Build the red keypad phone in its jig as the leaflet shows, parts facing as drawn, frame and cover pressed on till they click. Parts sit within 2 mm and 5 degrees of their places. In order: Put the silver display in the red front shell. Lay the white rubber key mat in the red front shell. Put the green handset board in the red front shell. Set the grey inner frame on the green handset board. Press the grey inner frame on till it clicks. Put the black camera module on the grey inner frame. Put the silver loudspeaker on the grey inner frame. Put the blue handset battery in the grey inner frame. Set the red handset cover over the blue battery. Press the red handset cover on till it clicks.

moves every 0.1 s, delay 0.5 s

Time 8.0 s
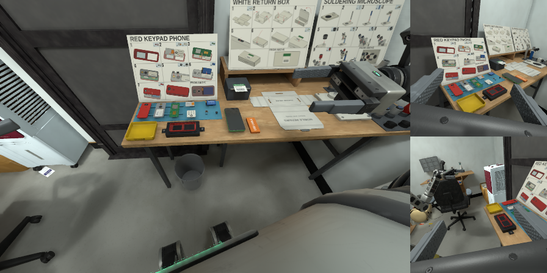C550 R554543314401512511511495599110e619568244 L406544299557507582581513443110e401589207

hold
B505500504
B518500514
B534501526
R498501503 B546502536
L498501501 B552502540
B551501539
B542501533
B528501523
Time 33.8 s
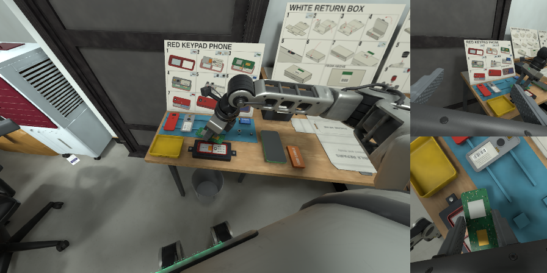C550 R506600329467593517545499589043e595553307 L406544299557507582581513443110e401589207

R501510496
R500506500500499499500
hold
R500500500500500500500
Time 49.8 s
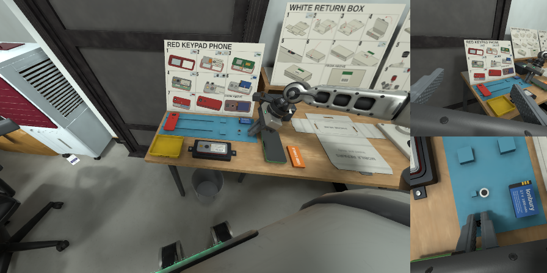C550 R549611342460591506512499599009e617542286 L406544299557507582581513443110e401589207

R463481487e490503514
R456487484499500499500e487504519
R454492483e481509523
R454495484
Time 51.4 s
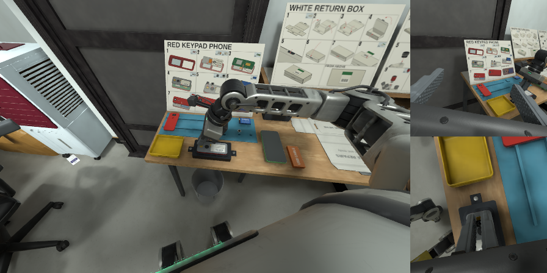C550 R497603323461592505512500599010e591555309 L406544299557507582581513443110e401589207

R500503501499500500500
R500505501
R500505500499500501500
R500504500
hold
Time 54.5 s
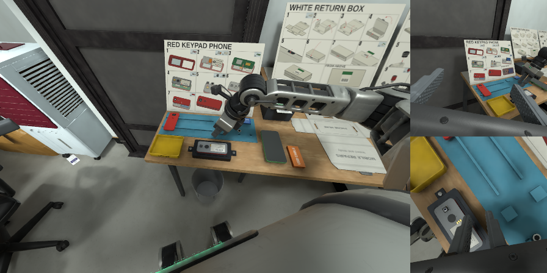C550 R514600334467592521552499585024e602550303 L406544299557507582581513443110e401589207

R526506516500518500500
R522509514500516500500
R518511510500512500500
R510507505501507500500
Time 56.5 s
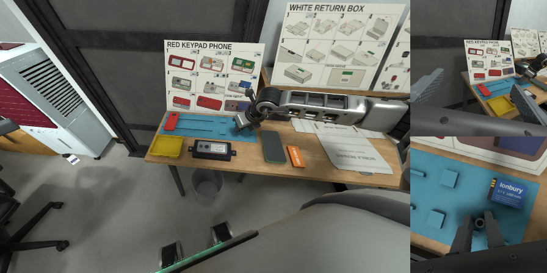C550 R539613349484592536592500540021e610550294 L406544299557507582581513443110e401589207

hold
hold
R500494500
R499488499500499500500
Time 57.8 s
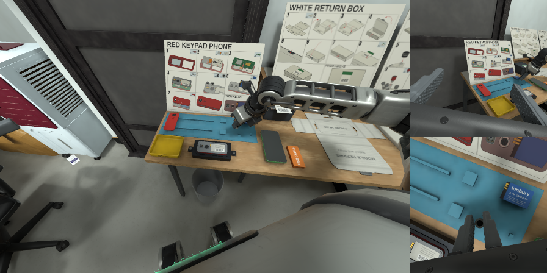C550 R533603345479592534586501552015e609547296 L406544299557507582581513443110e401589207

R469503478500481501500
R472507479500482500500
R476510482500485500500
R486511489500491500500
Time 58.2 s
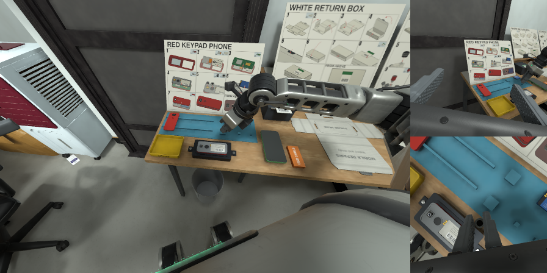C550 R519599335470592526567500574015e605549300 L406544299557507582581513443110e401589207

R495510496
R499506500
hold
hold
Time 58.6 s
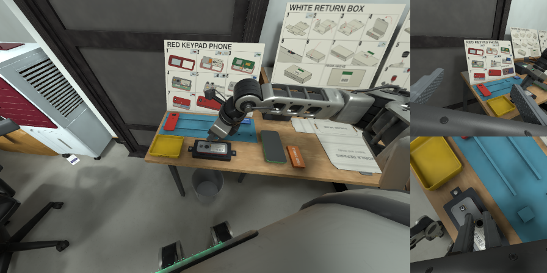C550 R506600325464592517544500590015e597553305 L406544299557507582581513443110e401589207

hold
R500503500
R500506500
R500507500500500499500
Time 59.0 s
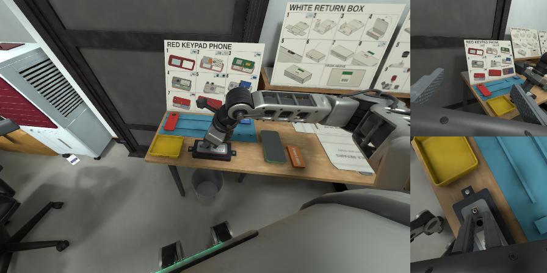C550 R502604322463592514536500593015e594555306 L406544299557507582581513443110e401589207

R500505500
hold
hold
R501500500500500500505
hold
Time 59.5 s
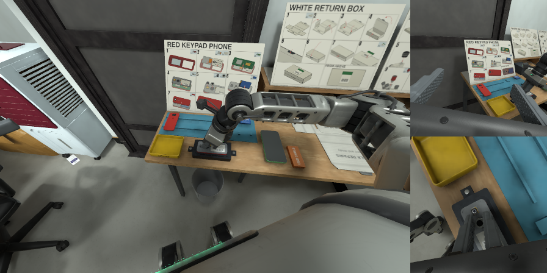C550 R502606322463592514537500593015e594556306 L406544299557507582581513443110e401589207

R500500500
R499498500
R501495502500500500504
R510489509500498500500
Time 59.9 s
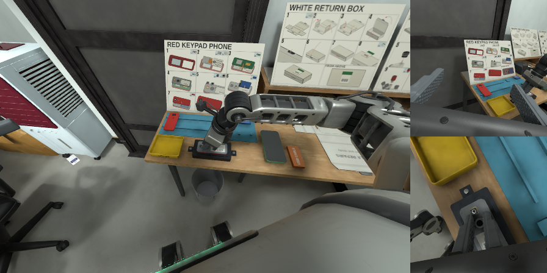C550 R502607322463592515536500593015e594556306 L406544299557507582581513443110e401589207

R521484518500496500506
R531486526500495501500
R537491533500494501507
R540496535500493500500
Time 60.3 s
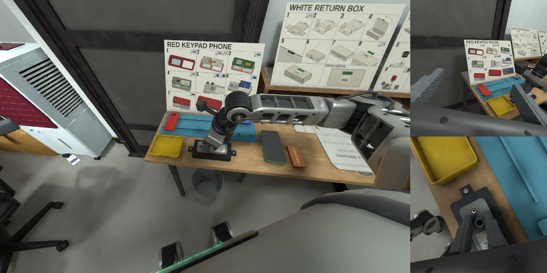C550 R502607322463592514536500593020e594556306 L406544299557507582581513443110e401589207

R540498536500492500507
R541500536500492500500
R541502535500492500500e507491495
R541505534500493500500
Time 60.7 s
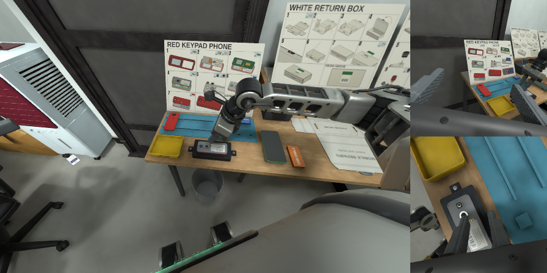C550 R510601329462592513532500595030e601551303 L406544299557507582581513443110e401589207

R538507534501493500500
R529510525500494500500
R519511516500496500500
R509507508
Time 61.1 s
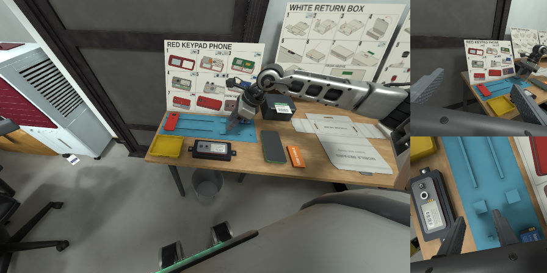C550 R528600345461592508521500598044e608547298 L406544299557507582581513443110e401589207

hold
R500500500
R500500500
R500501500
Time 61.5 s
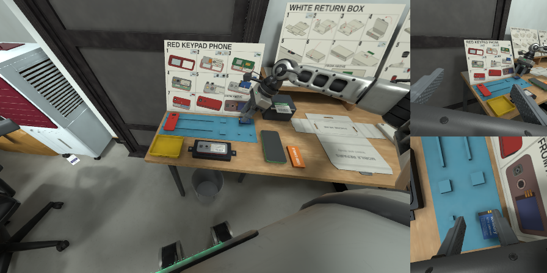C550 R544603358460591504511501599044e608546298 L406544299557507582581513443110e401589207

R499507501500501500500
R499512501500502500500
R500512501
R500509501500500500494
R500506500
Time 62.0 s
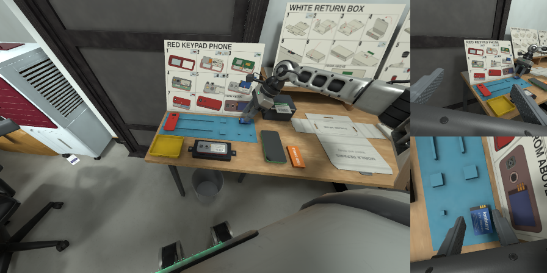C550 R546605361460591504510500600044e607546298 L406544299557507582581513443110e401589207

R500504500
hold
hold
R500500500500501500496
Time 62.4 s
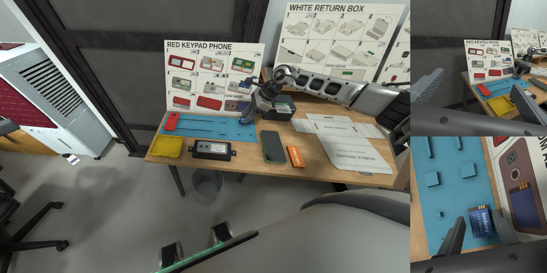C550 R546609361460591504512501599044e607548299 L406544299557507582581513443110e401589207

hold
hold
R500500500500499500497
hold
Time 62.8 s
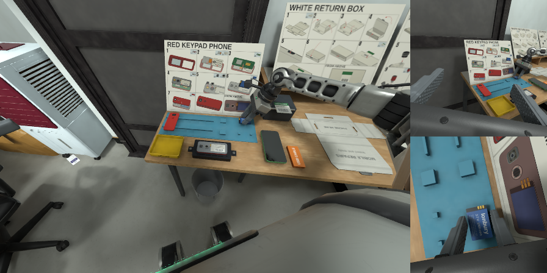C550 R546610361460591504511501599038e606548299 L406544299557507582581513443110e401589207

R500500500500500500497
hold
hold
R499492499
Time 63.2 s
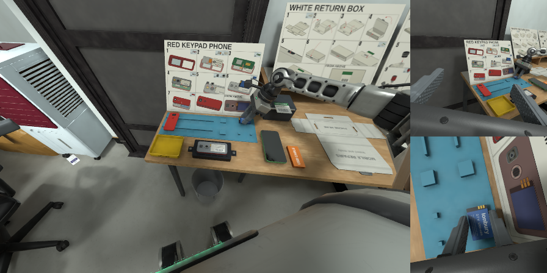C550 R546610361460591504512501599034e606548299 L406544299557507582581513443110e401589207

R497484495
R488478485
R478477474
R470482465
R467489460
R466494458500500500500
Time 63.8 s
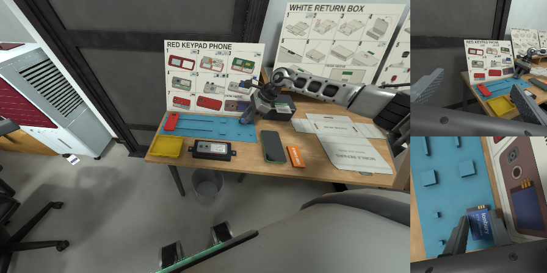C550 R546609361460591504512501599033e606548299 L406544299557507582581513443110e401589207

R466497458
R465501458500499500500
R466505459
R471509466
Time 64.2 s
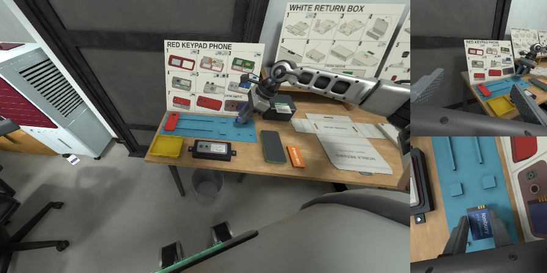C550 R537600351460591505512500599033e609545296 L406544299557507582581513443110e401589207

R479511474
R488511485
R496510495
R500506500
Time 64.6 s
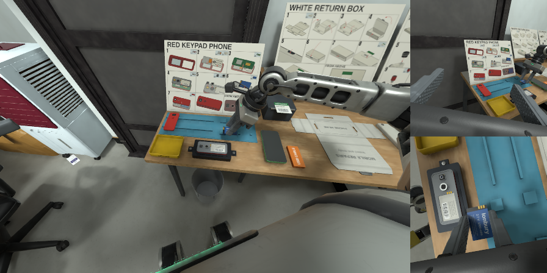C550 R522599332460592505511500599033e609546297 L406544299557507582581513443110e401589207

hold
hold
R500502500500501500500
R500505500
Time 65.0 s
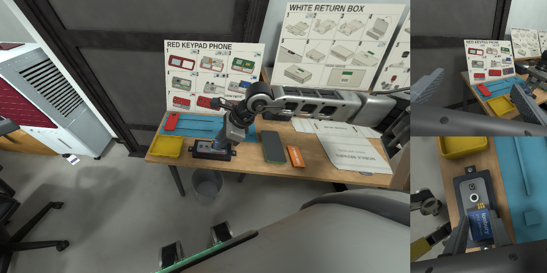C550 R513603321460592505511500599033e605550300 L406544299557507582581513443110e401589207

R500505500e500498501
R500503500
R500501500
hold
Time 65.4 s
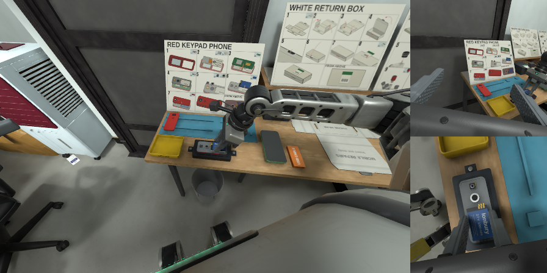C550 R513605321460591505511500599033e604551300 L406544299557507582581513443110e401589207

hold
R500500501500500500505
hold
R500500500
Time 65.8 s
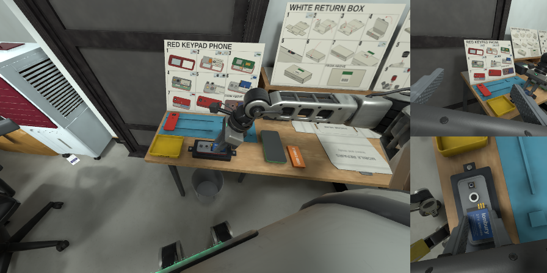C550 R513607321460591505512500599033e604550300 L406544299557507582581513443110e401589207

hold
R500499500
R500497500
R496493503500503500500
R490488508500509500500
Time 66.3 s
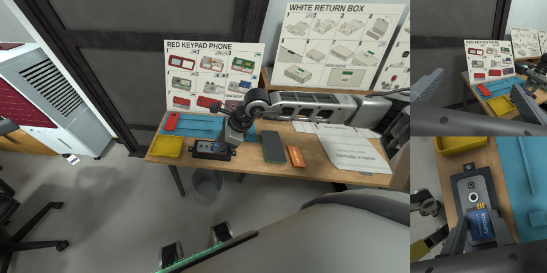C550 R513607321460591505512500599038e604551300 L406544299557507582581513443110e401589207

R485488513501514500504
R482491516501517500500
R480494517500518500503
R480496517500518501500
R480497517501518501500
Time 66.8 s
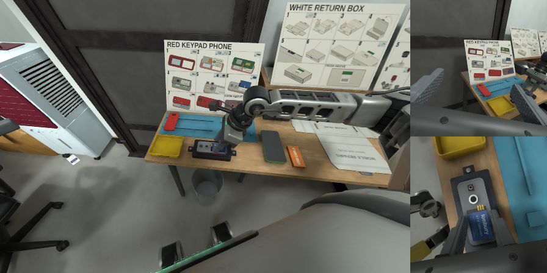C550 R512604322460591506515500599038e604550300 L406544299557507582581513443110e401589207

R481498517501518500500
R481499517501518500505
R481499517501518500500
R481499516500518500500
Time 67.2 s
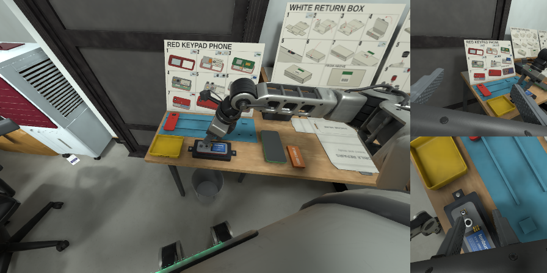C550 R504601329463591516540500592045e596552306 L406544299557507582581513443110e401589207

R481499516500518501500
R481500517501518501505
R481500517501518500500
R481501516501518500500
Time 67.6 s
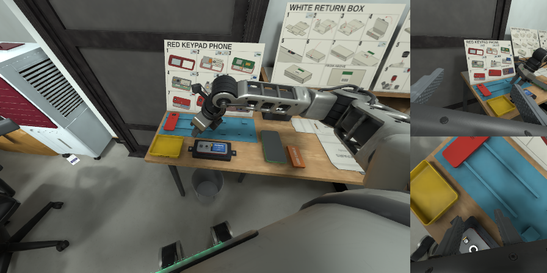C550 R495600336468591527563499578050e585556311 L406544299557507582581513443110e401589207

R482501515501518500500
R482501516501518500505
R482501517501518501500
R481502516501518501500
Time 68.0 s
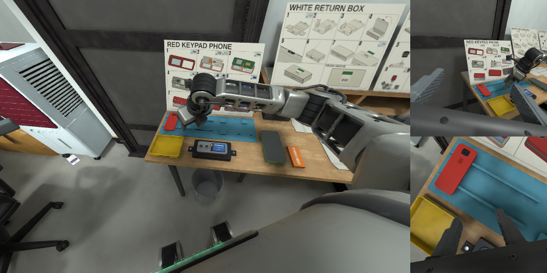C550 R487600343476591535582499558055e573558315 L406544299557508582581513443110e401589207

R482502515500518500500
R481503515500518500500
R482504516501518501500
R483506514501517501500
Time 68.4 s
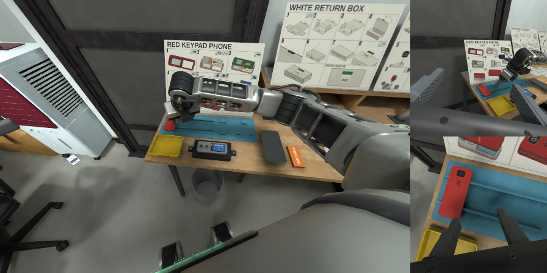C550 R479600350487590541594499533060e559559317 L406544299557508582581513443110e401589207

R485509512501514500500
R490508508501510500500
R496504504
R499500501
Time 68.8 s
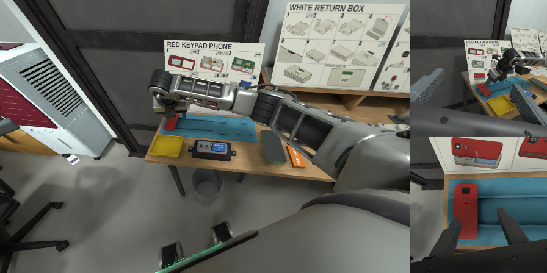C550 R471602357498590543600499506060e543558317 L406544299557508582581513443110e401589207

hold
hold
R499507500500499500500
R498513500499498500500
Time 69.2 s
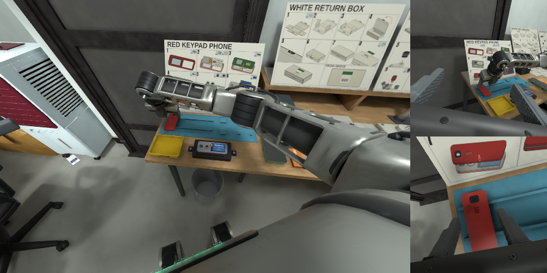C550 R465605362506590543599499487060e530557314 L406544299557507582581513443110e401589207

R498514500
R500510500500499500492
R500506500
R500504500
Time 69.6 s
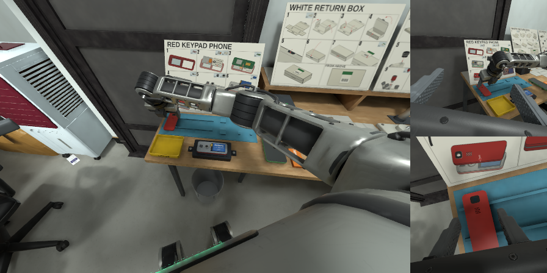C550 R465605362506590544599500487060e530557314 L406544299557507582581513443110e401589207

hold
hold
R500500500500500500496
hold
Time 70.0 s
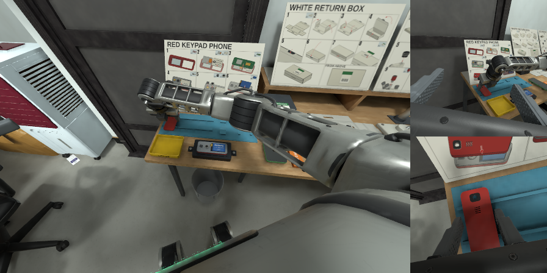C550 R465610362505590543599500489052e529559313 L406544299557507582581513443110e401589207

R500500500500500500497
hold
R500500500500500500497
hold
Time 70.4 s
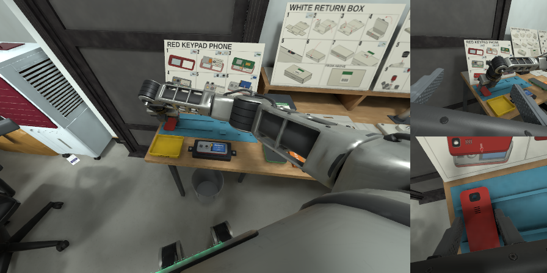C550 R465611362505590543599500489048e529560313 L406544299557507582581513443110e401589207

hold
R501492499500499500500
R503485497500497500500
R509481492500491500500
R514483487499485500500
R517487485499482500500
R517491485500481500500
R517493484500481500500
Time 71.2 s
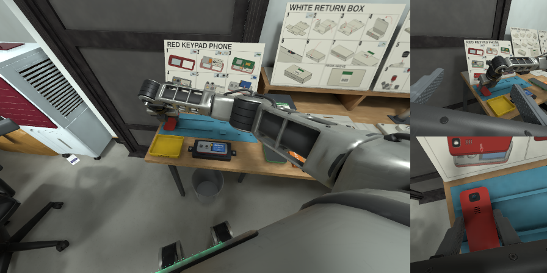C550 R465610362505590543599500490048e530559313 L406544299557507582581513443110e401589207

R517495484499482500500
R517496483499482500500
R517497483500481500500
R517497484500481500500
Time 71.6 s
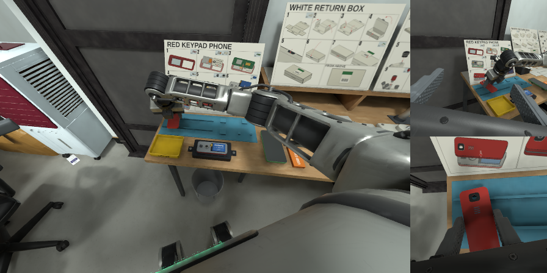C550 R470603357496590543600500509048e542559317 L406544299557507582581513443110e401589207

R517498484499482500500
R517498484499482500500
R517499483500481500500
R518500483500481500500
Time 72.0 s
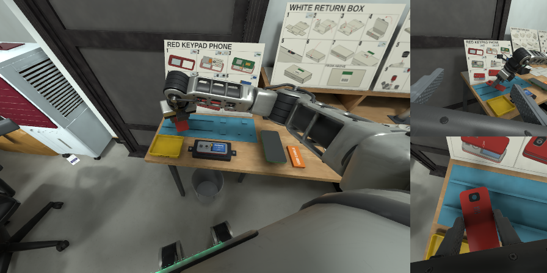C550 R477600350484590540593500537048e557559317 L406544299557507582581513443110e401589207

R518500483500481500500
R517500483499482500500
R517501483499482500500
R518502482500481500500
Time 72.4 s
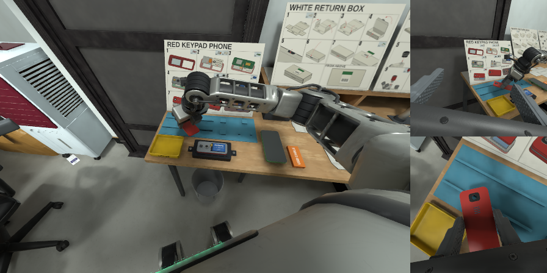C550 R485599343473590534579500561048e571558316 L406544299557507582581513443110e401589207

R518502482500481501500
R518502483500482501500
R518504483500482500500
R518507483500482500500e520491488
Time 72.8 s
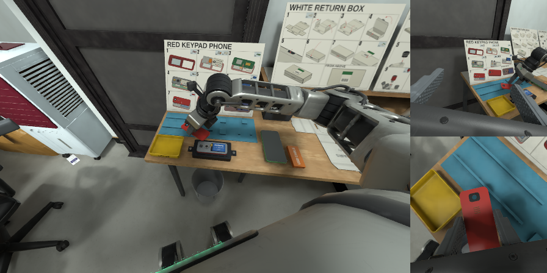C550 R493599335465590525559500581048e583556312 L406544299557507582581513443110e401589207

R516509485500484500500
R510509491500490500500
R504509496499496499500
R501506499
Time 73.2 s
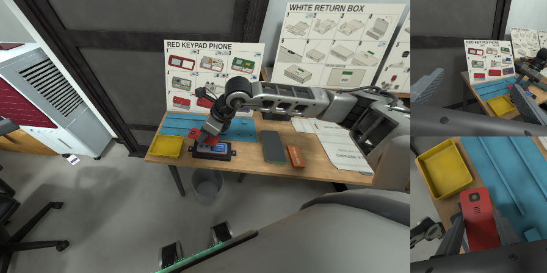C550 R500599327458590515534500594048e594554307 L406544299557507582581513443110e401589207

R500503500500500500500
hold
hold
R501503501501499499500
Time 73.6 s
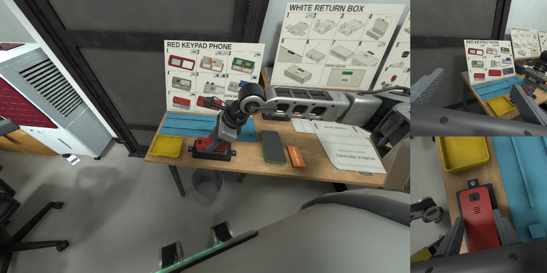C550 R507603321456590505512500599048e601552302 L406544299557507582581513443110e401589207

R501505501
R501505501501500499500
R500504500
hold
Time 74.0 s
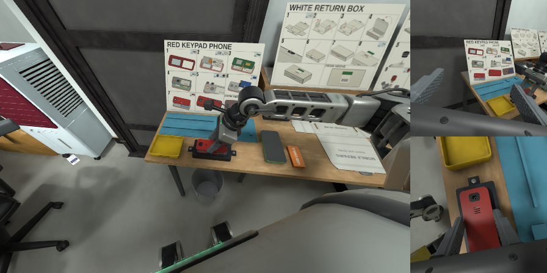C550 R507604321456590505511500599048e601552302 L406544299557507582581513443110e401589207

hold
hold
R500500500500499500510
R500500500500499500504
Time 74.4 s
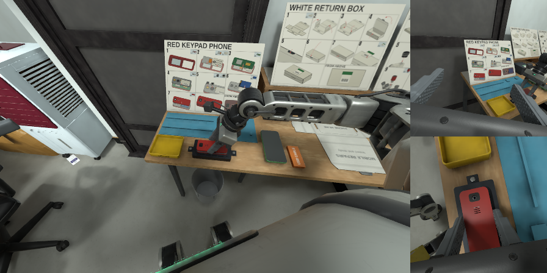C550 R507606321457590505511499599048e601553302 L406544299557507582581513443110e401589207

hold
hold
R500498501
R499495501
R499494501500501500480
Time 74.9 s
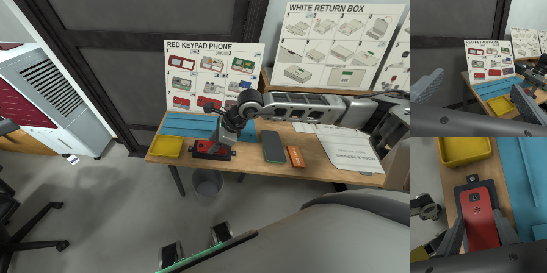C550 R507607321457590505510499599050e601553302 L406544299557507582581513443110e401589207

hold
hold
R501501504501500500500
R501502504
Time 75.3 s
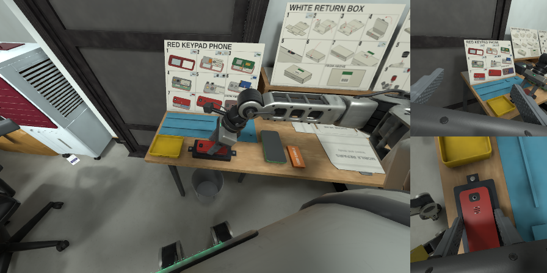C550 R507606321457590505510499599052e601553302 L406544299557507582581513443110e401589207

R501505505
R501508505
R501509505
R502511506
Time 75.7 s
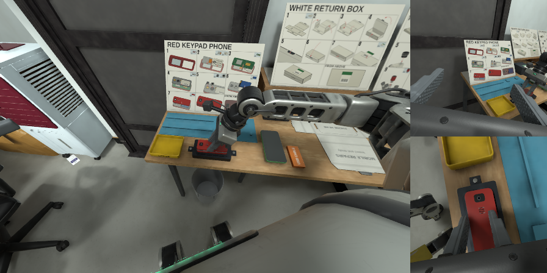C550 R507605321457590504510500599033e601552303 L406544299557507582581513443110e401589207

R502513506
R502514506
hold
hold
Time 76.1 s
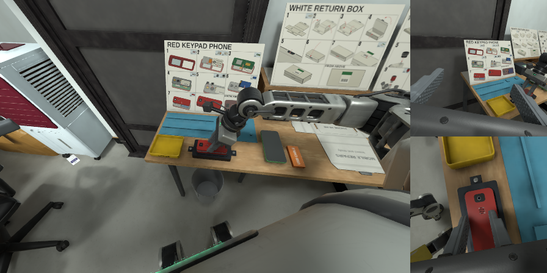C550 R507605321457590504510500600033e601553303 L406544299557507582581513443110e401589208

R503499506
R505485505500501499513
R512470499
R521464488501500500520
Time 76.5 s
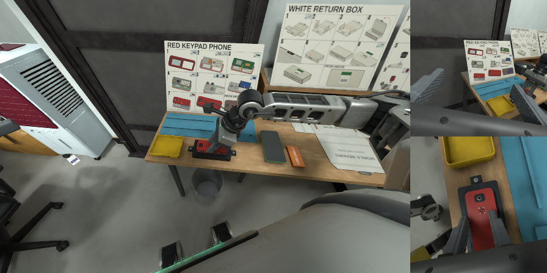C550 R507606321456590505510499600033e601553303 L406544299557507582581513443110e401589208

R528467482
R531472480500499500516
R533475479
R533478478
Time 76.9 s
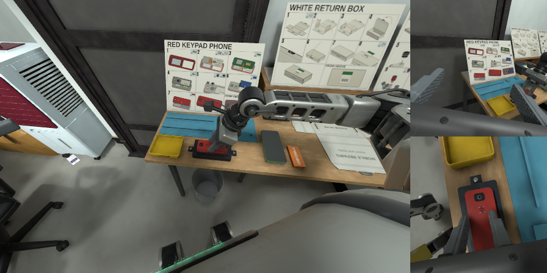C550 R508603321457590505510500599044e602552302 L406544299557507582581513443110e401589207

R529484481
R522489486499499501500
R512494492
hold
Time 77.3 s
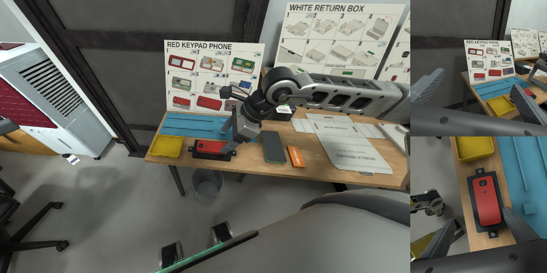C550 R519589314457590506510498599080e612542293 L406544299557507582581513443110e401589207

R500500500
hold
hold
hold
